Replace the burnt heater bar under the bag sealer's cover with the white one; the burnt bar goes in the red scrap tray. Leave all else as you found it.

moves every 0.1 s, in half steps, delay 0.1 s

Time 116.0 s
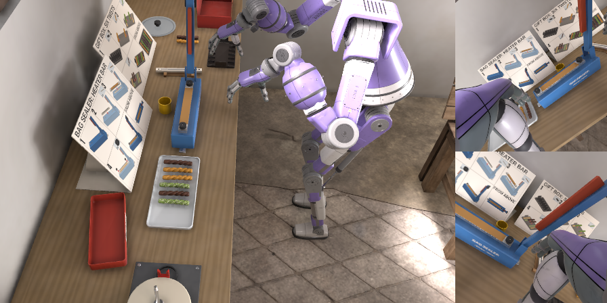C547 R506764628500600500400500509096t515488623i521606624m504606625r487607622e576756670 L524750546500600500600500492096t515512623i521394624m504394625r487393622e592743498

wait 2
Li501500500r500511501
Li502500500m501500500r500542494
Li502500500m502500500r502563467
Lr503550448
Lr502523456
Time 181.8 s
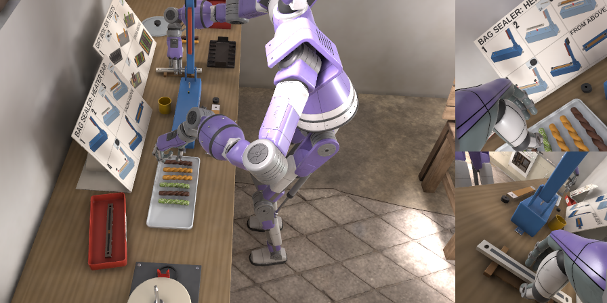C547 R455809660500600500504500400028t515525624i523569625m506569625r490540566e516739663 L461785507500600500600500497032t515477624i524430625m506430625r490460566e530719447

Rt500503500i500496500m500496500
Ri500496500m500496500
Rt500503500i500496500m500496500
Rt500503500i500496500m500496500
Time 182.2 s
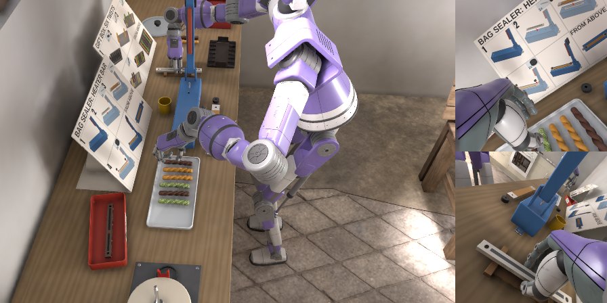C547 R455809660500600500504500400020t515529624i524563625m506564625r490540566e516739663 L461785507500600500600500497032t515477624i524430625m506430625r490460566e530719447

Rt500503500i500496500m500496500
Rt500503500i500495500m500496500
Rt500501500i500499500m501500500
Rt500505499i500498499m500499499r500500498
R502500501r500500497
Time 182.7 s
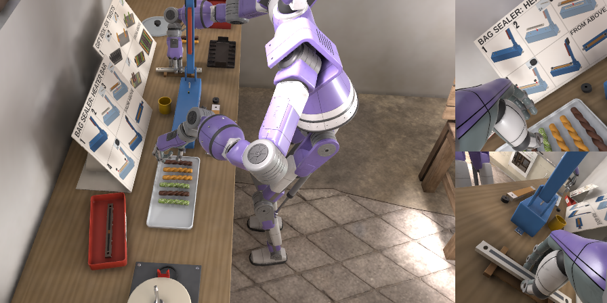C547 R455809660500600500504500400016t515530624i524560626m506561625r490540566e516739663 L461785507500600500600500497032t515477624i524430625m506430625r490460566e530719447

R500490500t500507498i499497499m500497499
R500480500500502500500r500500497
R500468500500504500500r500500497
R503462500500510500500t501505499i500496499
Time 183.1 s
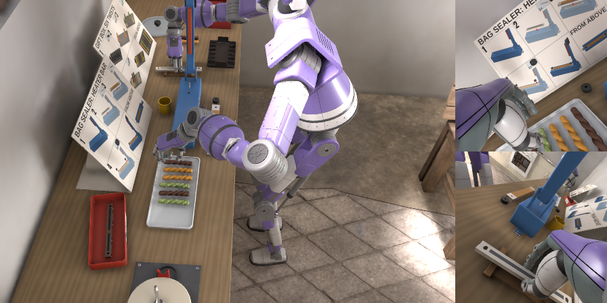C547 R455807660500600500503500400015t515531624i524561625m507561625r490540563e517739664 L461785507500600500600500497032t515477624i524430625m506430625r490460566e530719447

R506458500500518500500r500501498
R513458500500526500500
R521460500500532500500
R527464499498532499500i499497499r500501499
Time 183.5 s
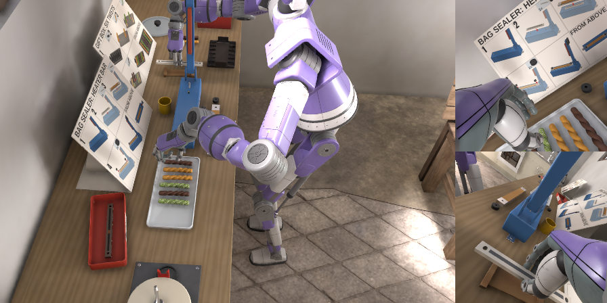C547 R457798660500600501491501400015t515531624i524560625m507561625r490541560e525738669 L461785507500600500600500497032t515477624i524430625m506430625r490460566e530719447

R525472498498532499500
R521480497497530500500
R511490499499518502500
R504496501
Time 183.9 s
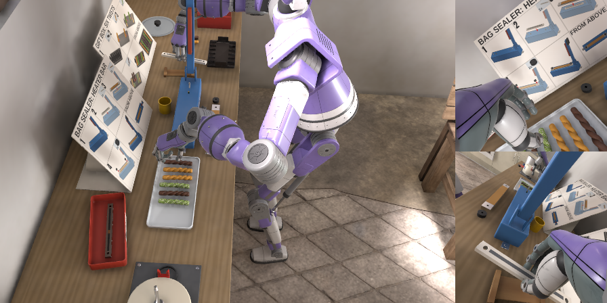C547 R462792659500600500469500405015t515531624i524560625m507561625r490542559e537736675 L461785507500600500600500497032t515477624i524430625m506430625r490460566e530719447

hold
hold
B496500500
B484500500
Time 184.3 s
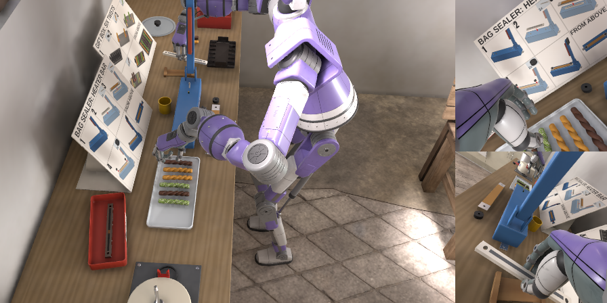C547 R462792659500600500466500406015t515531624i524560625m507561625r490542559e539736676 L461785507500600500600500497032t515477624i524430625m506430625r490460566e530719447

B468500500
B454500501
B448500501
B451500500
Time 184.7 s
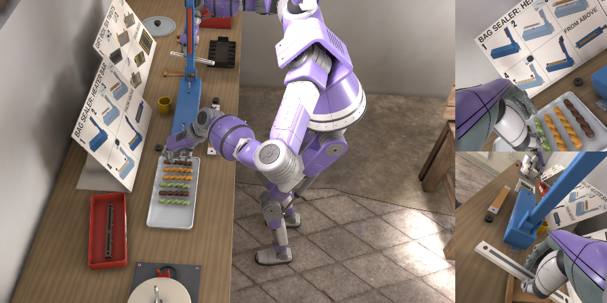C547 R476792659500600500466500406015t515531624i524560625m507561625r490542559e555736676 L475785507500600500600500497032t515477624i524430625m506430625r490460566e547719447

B462500500
B479500500
hold
hold
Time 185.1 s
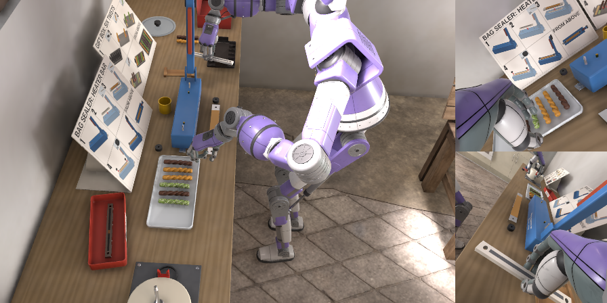C547 R491792660499600500466500406015t515531624i524560625m507561625r490542559e566736677 L489784508500600500600500497032t515477624i524430625m506430625r490460566e558719448

hold
hold
hold
hold
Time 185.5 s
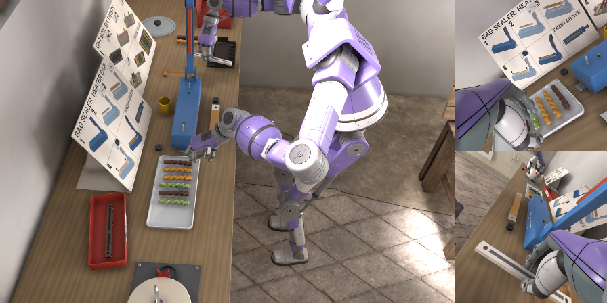C547 R489792660500600500466500406015t515531624i524560625m507561625r490542559e566736677 L487785507500600500600500497032t515477624i524430625m506430625r490460566e557719448

hold
R508498481500514500500
R521494460500528500500
R530490449500536500500
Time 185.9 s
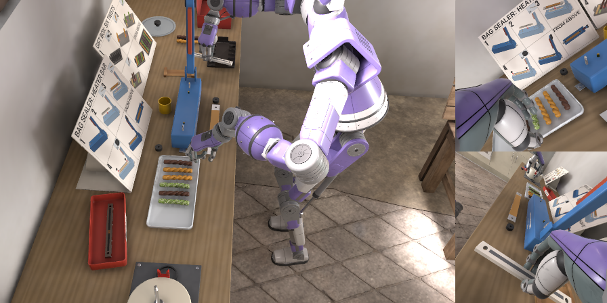C547 R490792657500600500460500408015t515531624i524560625m507561625r490542559e571736677 L488785508500600500600500497032t515477624i524430625m506430625r490460566e557719448

R530490446500536500500
R526490441500538500500
R523490438500538500500
R520490436498538499500
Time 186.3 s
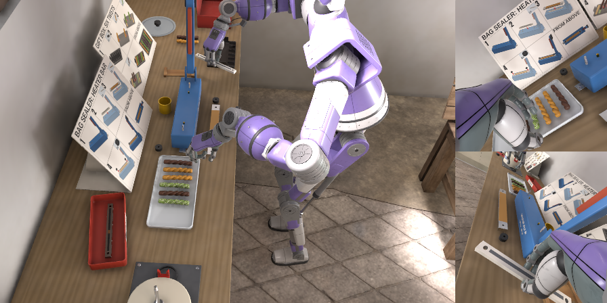C547 R495790647500600501440501420015t515531624i524560625m507561625r490542559e580735678 L488785507500600500600500497032t515477624i524430625m506430625r490460566e557719448

R517490433497538500500
R509490431497536500500e520540470
R503490429500538500500t502506498i500498499m499497499e509552458
R494492427500538500500e494560448
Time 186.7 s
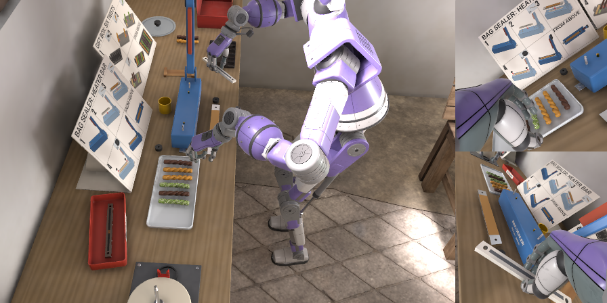C547 R499788634500600500421500439015t515531624i524560625m507561625r490542559e586740675 L488785507500600500600500497032t515477624i524430625m506430625r490460566e557719448

R488490424500538500500e485564437
R486492420500536500500e476568427
R483488415500536500500
R474490410500536500500
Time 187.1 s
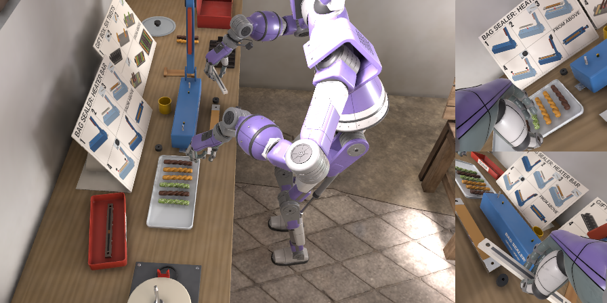C547 R497786618500600500407500463015t517531624i524561625m506560625r490542559e583753662 L488784507500600500600500497032t515477624i524430625m506430625r490460566e557719448

R461488407500534500500t499506499i499496499
R446492412500532500500
R433492422500530500500
R429494435502522501500
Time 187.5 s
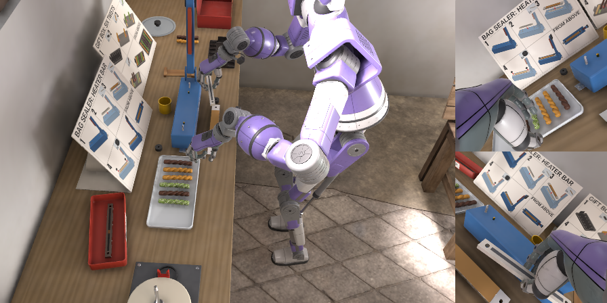C547 R489784599500600499401500487014t516531624i524561625m506560625r490542559e571765641 L488784507500600500600500497032t515477624i524430625m506430625r490460566e557719448

R432494445502514501500
R440498457500510500500e441494455
R447498463499508502500e443486478
R455498470499506502500e451484487
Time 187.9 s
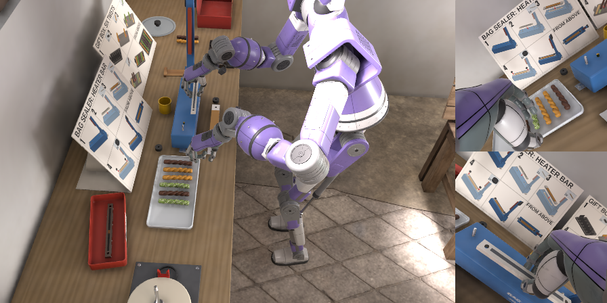C547 R475783587501600500400501500014t516531624i524561625m506560625r490542559e556766626 L488785507500600500600500497032t515477624i524430625m506430625r490460566e557719448

R465498476500504500500e460484492
R480498486e475490495
Re492496501
R500500500
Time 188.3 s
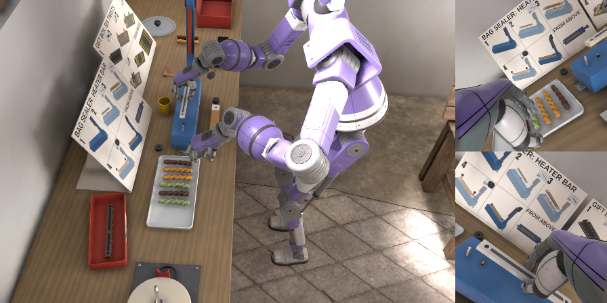C547 R468783582501600500400501503014t516531624i524561625m506560625r490542559e547763624 L488784507500600500600500497032t515477624i524430625m506430625r490460566e557719448

hold
R500502500
R502512504502500501500
R505522510
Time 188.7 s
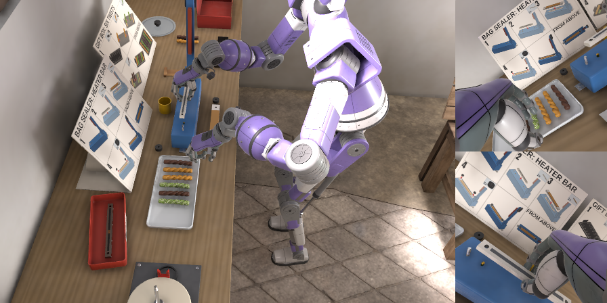C547 R468783582500600500400500503014t516531624i524561625m506560625r490542559e547763624 L488785507500600500600500497032t515477624i524430625m506430625r490460566e557719448

R507528511502500501500
R504530508
R500526503
R502522501
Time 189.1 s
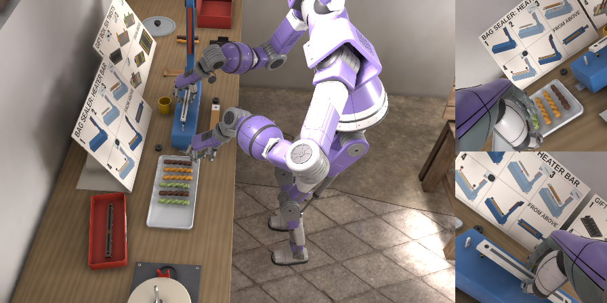C547 R468789584500600501400500503014t516531624i524561625m506560625r490542559e550764626 L488784507500600500600500497032t515477624i524430625m506430625r490460566e557719448

hold
R500502500
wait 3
R500500500
R500502500503498500500
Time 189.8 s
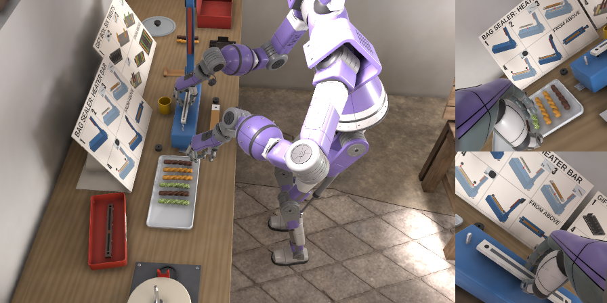C547 R469791584500600501400500503014t516531624i524561625m506560625r490542559e551764626 L488785507500600500600500497032t515477624i524430625m506430625r490460566e557719448

Ri500498499
R499504502
R499508502
R500510500
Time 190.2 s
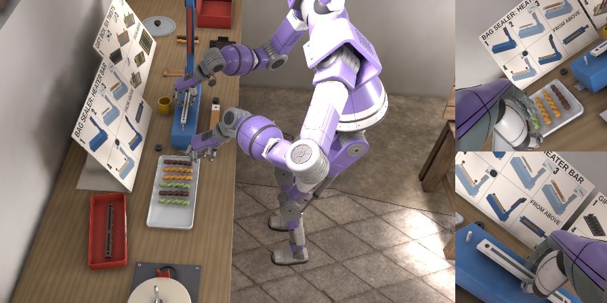C547 R468792584500600502400500502015t516531624i524561625m506560625r490542559e551764626 L488785507500600500600500497032t515477624i524430625m506430625r490460566e557719448

R500510500
R501508498
R500508500
hold
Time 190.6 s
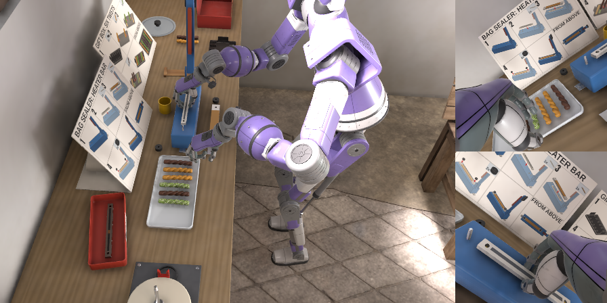C547 R469794584500600502400500502015t516531624i524561625m506560625r490542559e552764626 L488785507500600500600500497032t515477624i524430625m506430625r490460566e557719448

R500502500
R500500500
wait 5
Rt500504499i500498500m500498499 Lt500504500i499496500m500495500
Rt500501500i500499500m500499500 Lt500507500i499493500m500493500
Rt500499500i500501500m500501500 Li500494500
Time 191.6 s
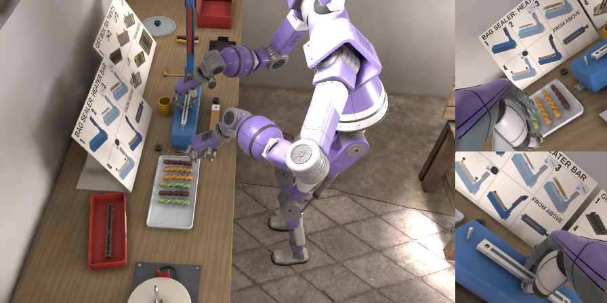C547 R468794584500600502400500502015t516531624i524561625m506561625r490542559e552764626 L488785507500600500600500497033t515478624i524429625m506429625r490460566e557719448

Rt500498500i500502500m500502500 Lm500497500
Rt500498500i500503500m500502500
Rt500497500i500503500m500503500
Rt500492500i500507500m500508500r500499502
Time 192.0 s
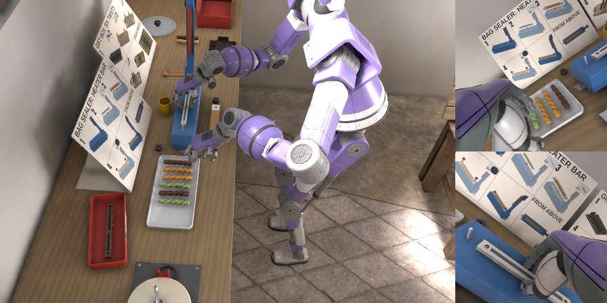C547 R468794584500600502400500502018t516529624i524563625m506562625r490542559e552764626 L488785507500600500600500497045t515484624i524423625m507423625r490460566e557719448

Rt500491500m500508500r500499504
Rt500492500i500505500r500499505
Rt500498500r500499504
Rt500501500
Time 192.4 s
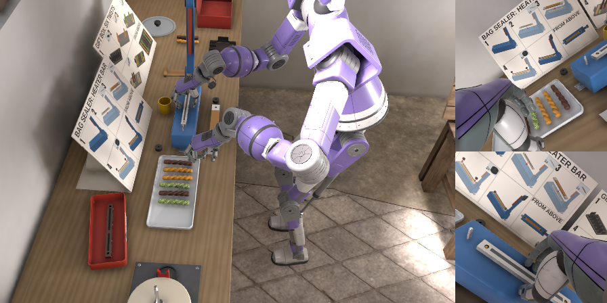C547 R468794584500600502400500502035t515521624i524570625m506571625r490541563e552764626 L488785507500600500600500497045t515484624i524423625m507423625r490460566e557719448

hold
R502490501500498500500t500502500r500500501
R503466503
R515448510
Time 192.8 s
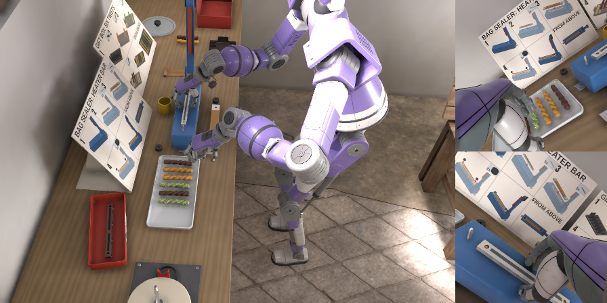C547 R469793584500600502400500501034t516522624i524571625m506571625r490540566e552764626 L488785507500600500600500497045t515484624i524423625m507423625r490460566e557719448

R545454528498498499500
R573470546498496499500
R591486556498494499500
R590496564498492499500 L502500510
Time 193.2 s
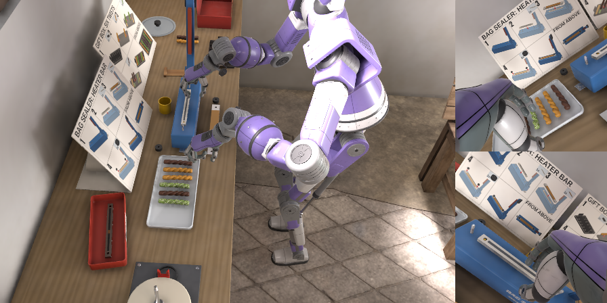C547 R479784591499600501400499499034t516522624i524571625m506571625r490540566e557765632 L488785507500600500600500497046t515484624i524423625m507423625r490460566e557719448

R583502575498490499500 L505502531
R565504587498488499500 L507502556
R542504602498488499500e570446604 L509504579
R525502610500486497500e557432603 L512504594
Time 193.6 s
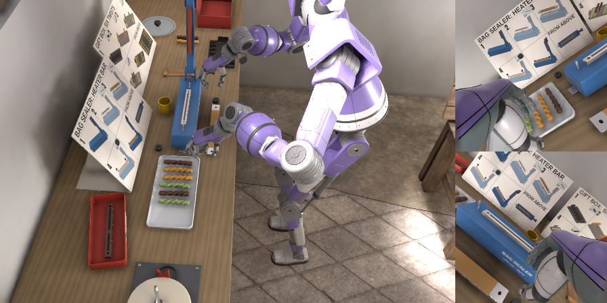C547 R495784607500600500400500492034t516522624i524571625m506571625r490540566e575761649 L489785515500600500600500497046t515484624i524423625m507423625r490460566e555723450

R515502615501486498500e553422598 L514506604
R511502617500484500500e551420585 L514506607
R508496614500486500500 L514506604
R504488613500486500500 L514506604e451548582
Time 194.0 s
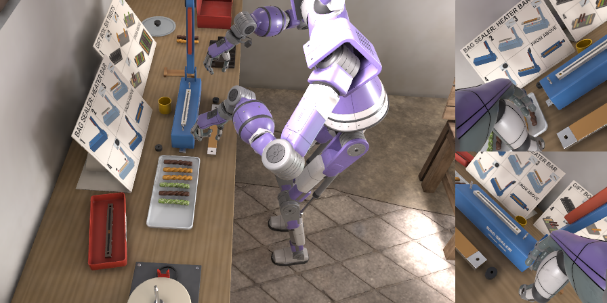C547 R498785631500600500402500481034t516522624i524571625m506571625r490540566e586746669 L492786537500600500600500497046t515484624i524423625m507423625r490460566e545734462

R496482612500486500500 L514506604500502500500
R492478609500486500500 L512512597
R491474603500486500500 L510522587
R492474593500488500500 L509532573
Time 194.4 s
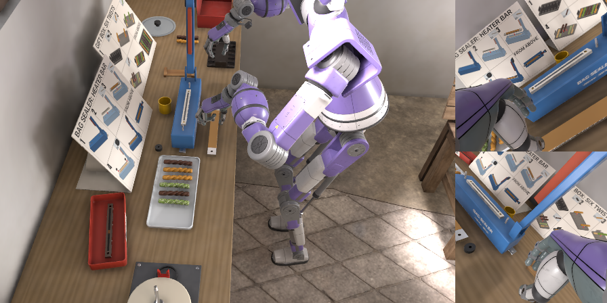C547 R497780654500600500404500471034t516522624i524571625m506571625r490540566e592729681 L495788557500600500600500497046t515484624i524423625m507423625r490460566e536744480

R493478586500490500500 L505538559e492522556
R493480576500490500500 L504540548e495516543
R494484563500490500500 L501536535
R497488544501494498500 L501528524
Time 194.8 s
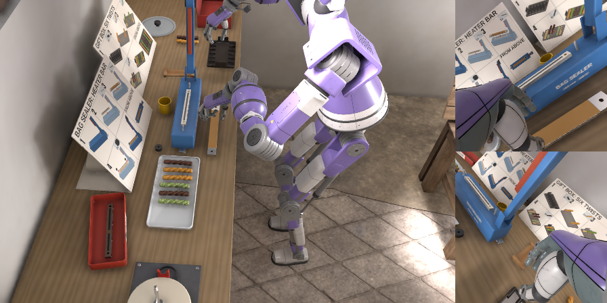C547 R496776671499600499407499463034t516522624i524571625m506571625r490540566e591722684 L496796569501600500600499497046t515484624i524423625m507423625r490460566e534749493

R499494523 L500514513
hold
R500500500500500500500
hold
hold
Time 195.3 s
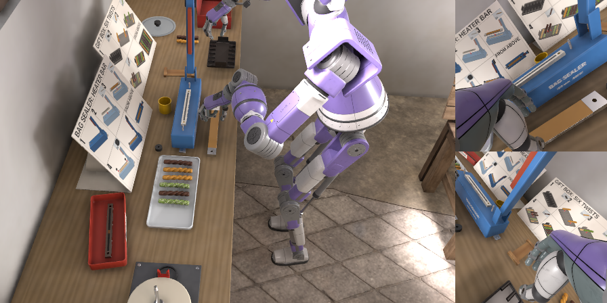C547 R496774675500600500408500461034t516522624i524571625m506571625r490540566e590721685 L496798572500600500600500497046t515484624i524423625m507423625r490460566e535751496

L500522497
L498542496
L497550497
L497544500
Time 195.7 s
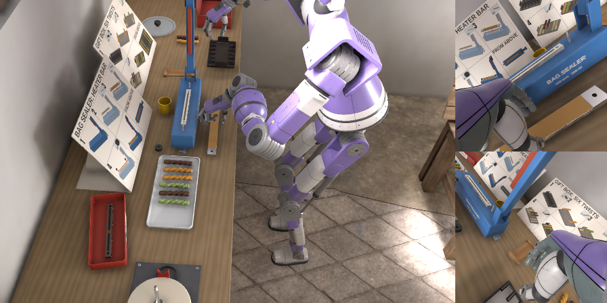C547 R496774675500600500408500462034t516522624i524571625m506571625r490540566e590721685 L495804571501600500600499497046t515484624i524423625m507423625r490460566e536752496

L500536500
L501526498e502502501
L498514499
hold
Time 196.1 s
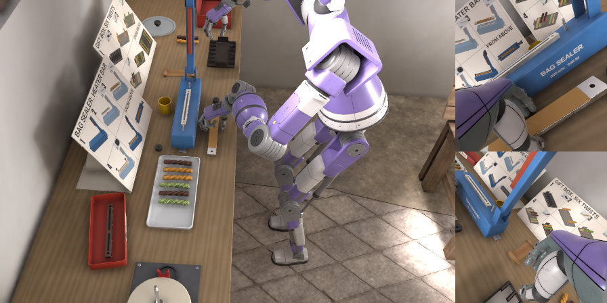C547 R496774675500600500408500462034t516522624i524571625m506571625r490540566e590721685 L495811571501600500600499497046t515484624i524423625m507423625r490460566e538753497

L500500500
hold
Lt500496500i500503500m500503500
Lt500494500i500505500m500505500
Lt500494500i500505500m500505500
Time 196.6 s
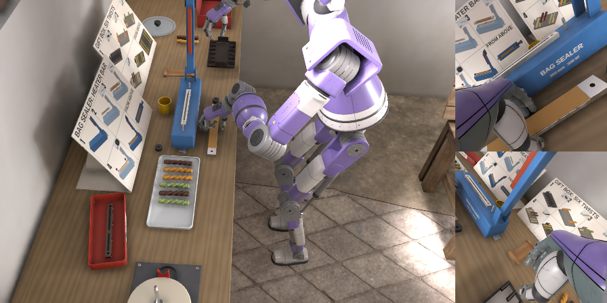C547 R496774675500600500408500462034t516522624i524571625m506571625r490540566e590721685 L495811571500600500600500497044t515483624i524424625m506424625r490460566e538753497

Lt500495500i500505500m500505500
Lt500496500i500505500m500505500
Lt500499500i500505500m500505500
Lt500501500i500506500m500505500
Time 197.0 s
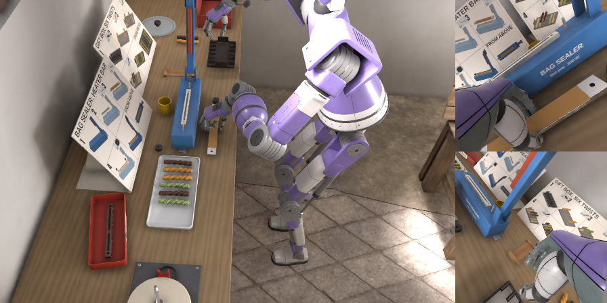C547 R496774675500600500408500462034t516522624i524571625m506571625r490540566e590721685 L495811571500600500600500497031t515477625i524430626m506430625r490460566e538753497

Lt500497500i500501500m500501500
Lt501491498i499501499m500501499r500500498
Lr500500497
L500496500t500491498i499504499m500503499r500500497
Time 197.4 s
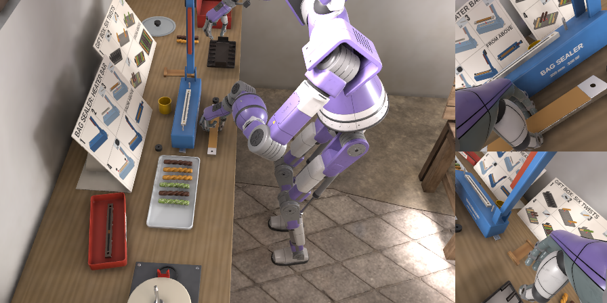C547 R496775675500600500408500462034t516522624i524571625m506571625r490540566e590721685 L495811571500600500600500497029t515477625i524432626m507432625r490460566e538753496

L500480500t500494499r500500497
L498458499m500505499r500500497
L499432502
L499412502e475478495
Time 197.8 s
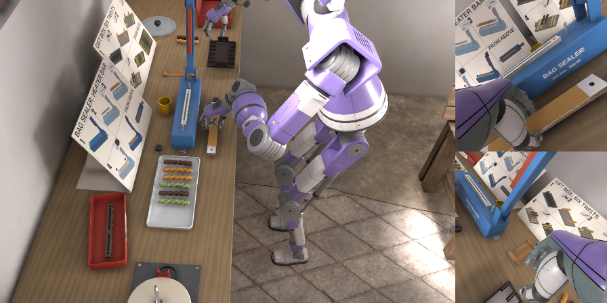C547 R496774675500600500408500462034t516522624i524571625m506571625r490540566e590721685 L495807571500600500600500497028t515475624i523432625m507432625r490460561e537752496

L495398503m499503499r500499499e466472500
L484396507e461470509
L453416521e457470529
L426448532e457468542
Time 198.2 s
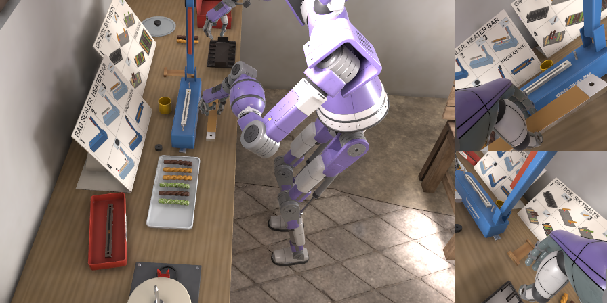C547 R496775675500600500408500462034t516522624i524571625m506571625r490540566e590721685 L494787572500600500600500497028t515476624i523433625m506432625r490459560e531747496

L414476537e460472547
L416494537e470478545
L426500532e475482542
L433498527e480482539
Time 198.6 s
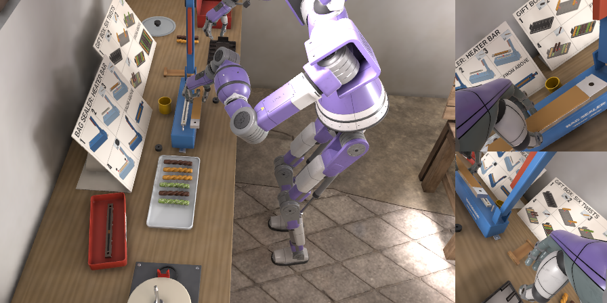C547 R496775675500600500408500462034t516522624i524571625m506571625r490540566e590721685 L476781580501600500600499496028t515476624i523433625m506432625r490459560e522741507

L448502521e485486530
L459500518
L477502509
hold
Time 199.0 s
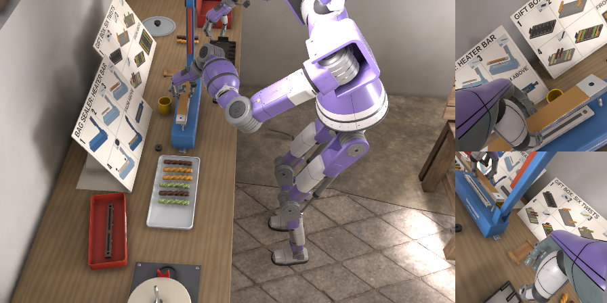C547 R496775675500600500408500462034t516522624i524571625m506571625r490540566e590721685 L466781583501600500600499496028t515476624i523433625m506432625r490459560e519738512

hold
hold
L512510502499500502500
L521520502497500503500
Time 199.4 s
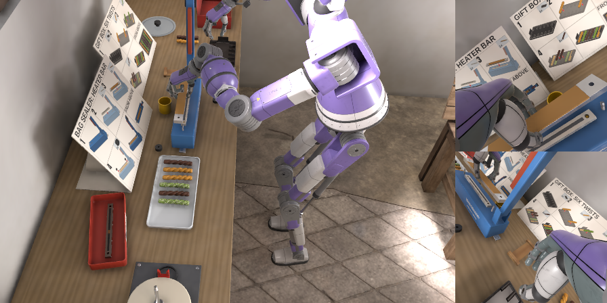C547 R496774675500600500408500462034t516522624i524571625m506571625r490540566e590721685 L465781584501600500600499496028t515476624i523433625m506432625r490459560e519738513

L521524502496500502500
L511522499
L504514501
hold
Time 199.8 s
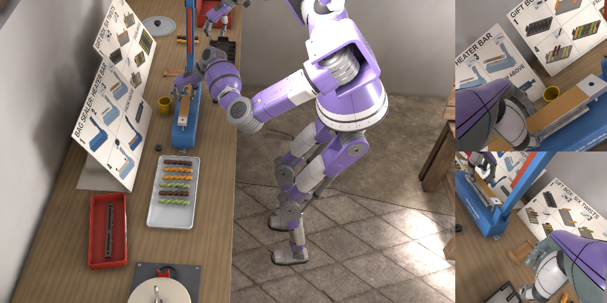C547 R496774675500600500408500462034t516522624i524571625m506571625r490540566e590721685 L469785584499600498600501496028t515476624i523433625m506432625r490459560e521741513

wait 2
L500500500
L498502499500502500500
L498506499
L500508497
